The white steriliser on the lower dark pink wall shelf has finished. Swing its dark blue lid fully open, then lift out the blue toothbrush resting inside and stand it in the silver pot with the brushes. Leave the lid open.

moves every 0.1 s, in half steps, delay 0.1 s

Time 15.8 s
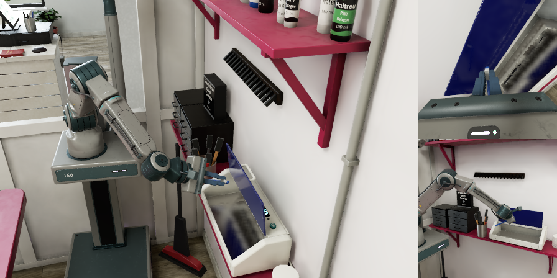C530 R514685502586541531487577437008e408614534

R484448543492480468500
R482446541494480469500
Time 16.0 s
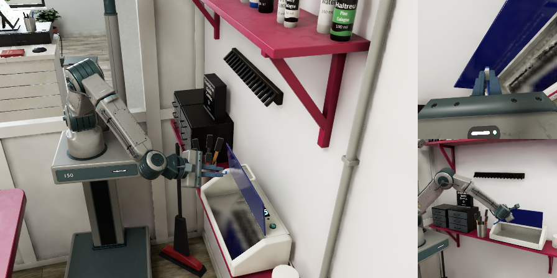C530 R513680507587532537500576434008e405613534

R484446543494478469500
R484448543492478468500
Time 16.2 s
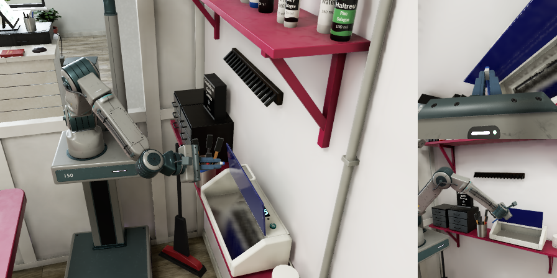C530 R511674511588523542513573433008e402612533

R482448541492478468500
R482448541492480468500
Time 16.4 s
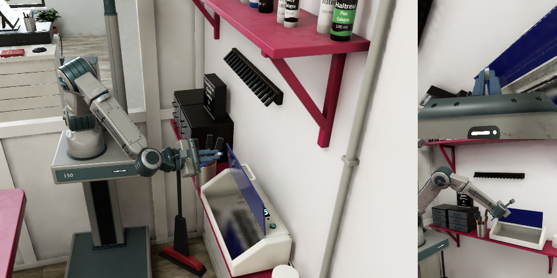C530 R509669516586514548527569432008e400612533

R481448543492480468500
R481448543492478468500
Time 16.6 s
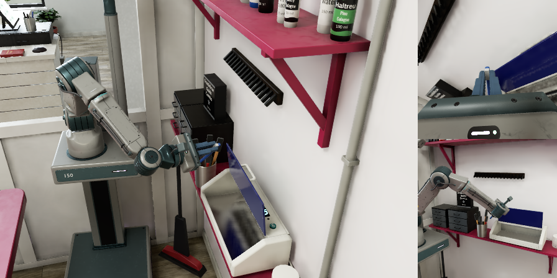C530 R507663520584506554539563433008e399611532

R481450543494478469500
R481454543494478469500
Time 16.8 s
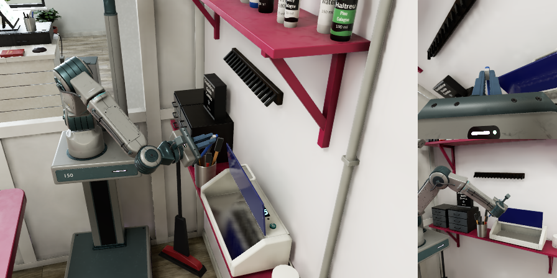C530 R505658524580498560551556434008e398611532

R481460546492480468500
R481468548492480468500
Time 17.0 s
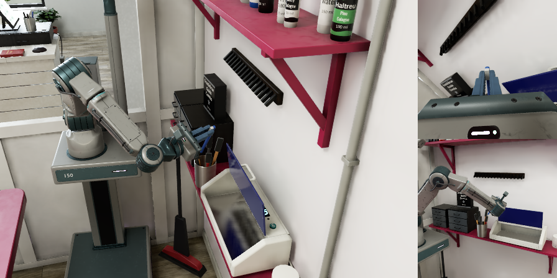C530 R504653529575491566561548437008e397612531

R481478551492480468500
R481486554492478468500
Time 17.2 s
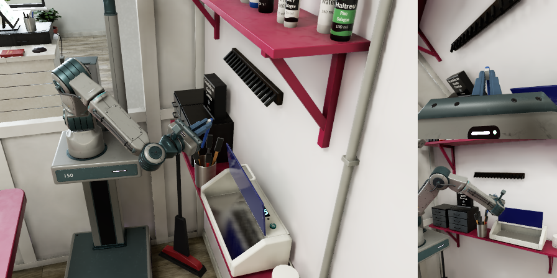C530 R502649533569484571571538440008e397612531

R481494554492478468500e515514493
R483496556494480469500
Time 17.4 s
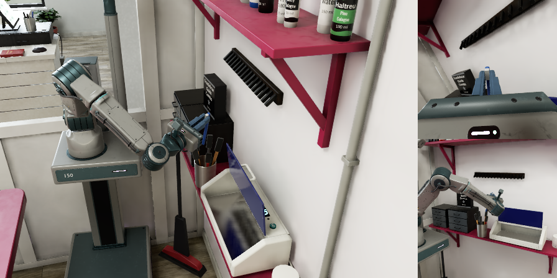C530 R500648539561479576579528445008e398614530

R484500551494482472500
R484500546494484475500
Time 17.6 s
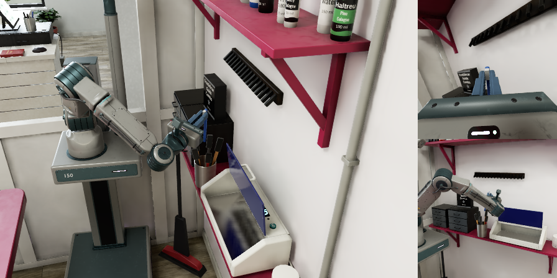C530 R498647545553475581585517450008e399615529

R489500531495488482500
R492500520497492489500
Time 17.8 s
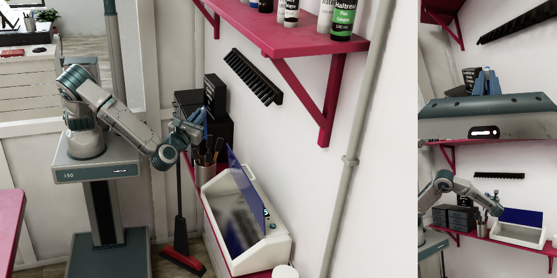C530 R496647549546472584589508455008e401616528

R497500509499496496500
hold
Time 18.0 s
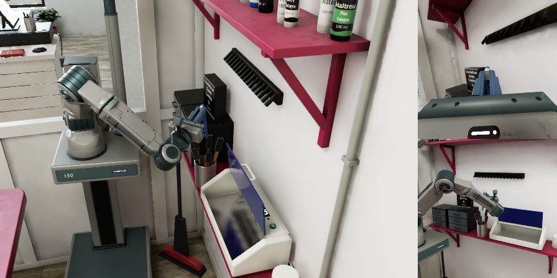C530 R496647552542471586590503457008e401617528

hold
R499508501
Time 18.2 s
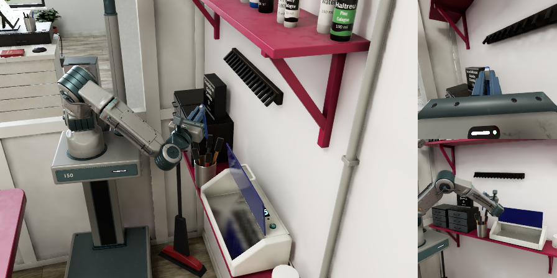C530 R495647552541471586591503458008e402617528

R499516501
R499534501
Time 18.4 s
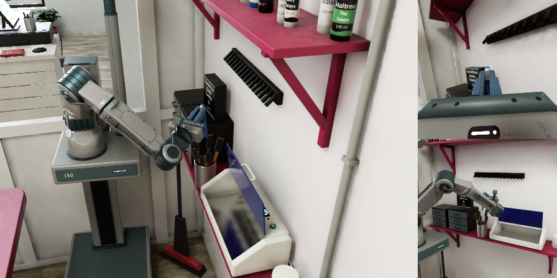C530 R495648552541471586591503458008e402617528

R500550500
R499570499
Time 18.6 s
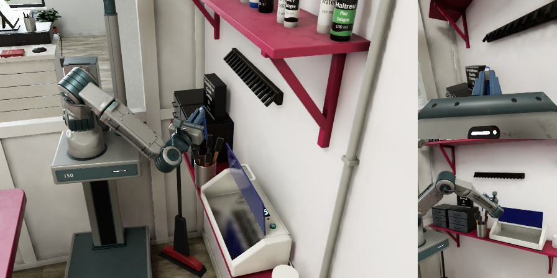C530 R495651552541471586591503458008e402619527

R499582499
R499590501499498501500
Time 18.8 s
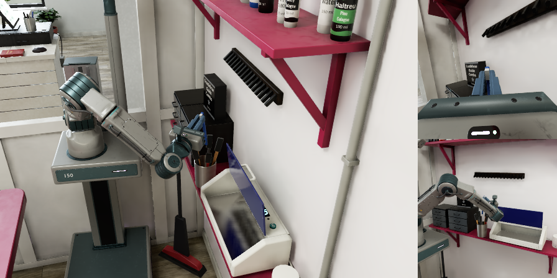C530 R495657552541471586591503458008e404622524

R499588501e524548478
R499576501e522542483
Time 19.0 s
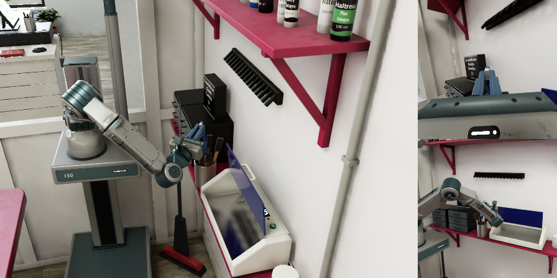C530 R495666552541471587591503458008e406628521

R497560503e517536486
R499542501
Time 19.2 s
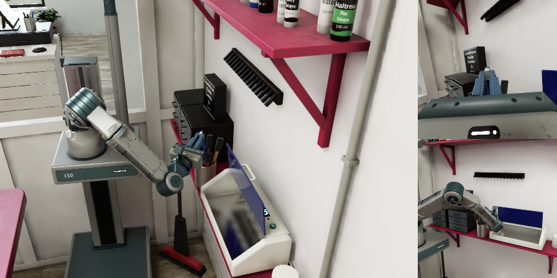C530 R495675552540471587591503459008e408632519

R499526501501500501500
hold
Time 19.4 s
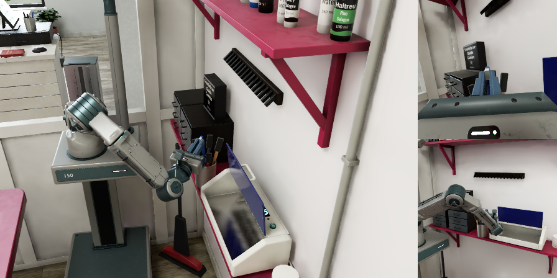C530 R495680553541471587591503459008e409636518

hold
R500500500
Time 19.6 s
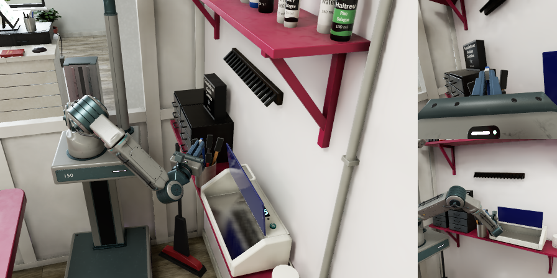C530 R495681553541471587591504459008e410637518

hold
hold
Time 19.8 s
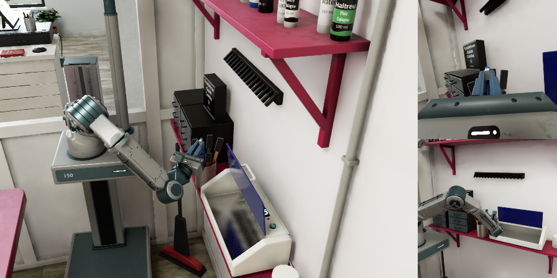C530 R495681553541471587591504459008e410637518

R500508500499500501500
R499518501
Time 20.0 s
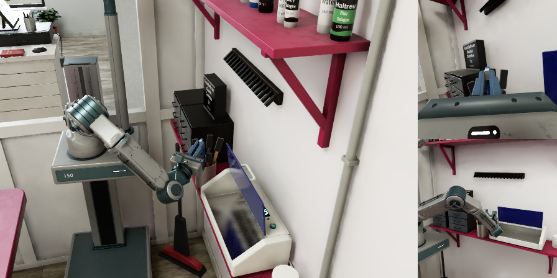C530 R495681553541471587591504459008e410637518

R499536501
R499548501
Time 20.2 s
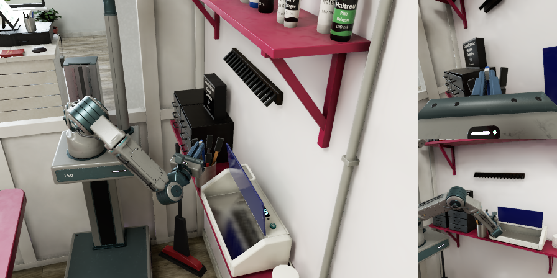C530 R495684553541472587591504459008e410638517

R500552500
R500546500
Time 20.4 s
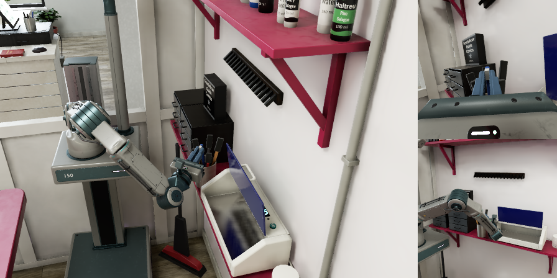C530 R495689553541472587591504459008e411641516

R500538500499500501500
R500532500
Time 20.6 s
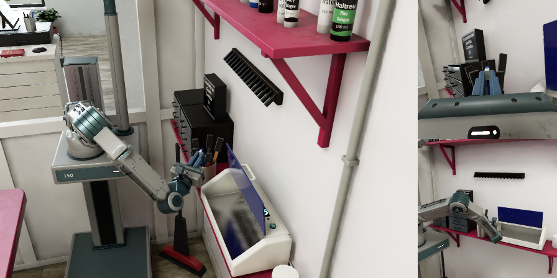C530 R495694553541472587591504459008e412645515

R500526500
R499520499
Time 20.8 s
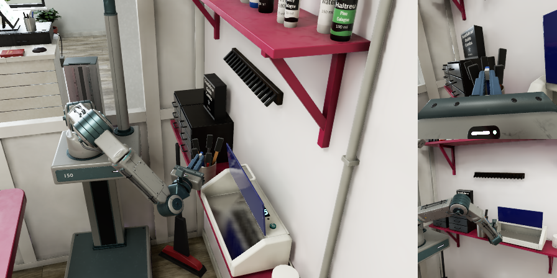C530 R495697553541472587591505459008e413647514

R499510499
R499504501
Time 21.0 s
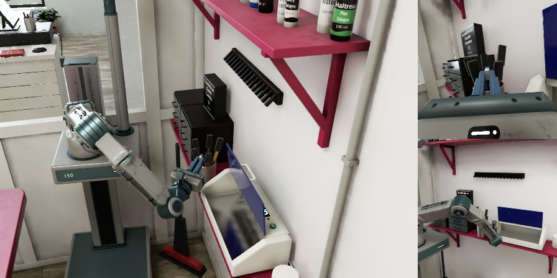C530 R495699553541472587591505459008e413649514

hold
hold
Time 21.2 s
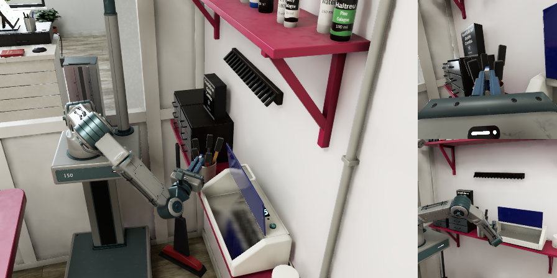C530 R495699553541472587591504459008e413649514

R500502500
R500502500499500501511
hold
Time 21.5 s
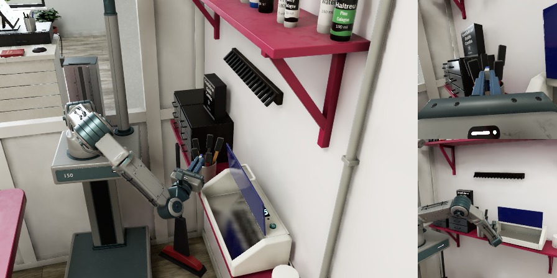C530 R495699553541472587591504459008e413649514

hold
hold
